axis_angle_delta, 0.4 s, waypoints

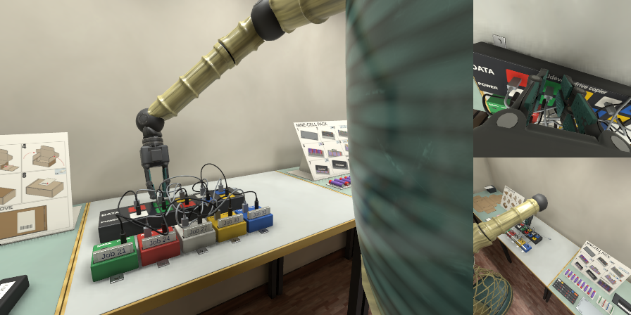R 780 -164 854, -28 12 -95, -35 -94 -1, 27. Base. Camera 153 178 1096, 65 -74 -20, -75 -66 -2

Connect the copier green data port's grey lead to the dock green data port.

position: -0.1 0.0 1.0; rotation: -0.54 -0.84 0.01 0.7; gripper: 3.1
base: 0.0 0.0 0.0
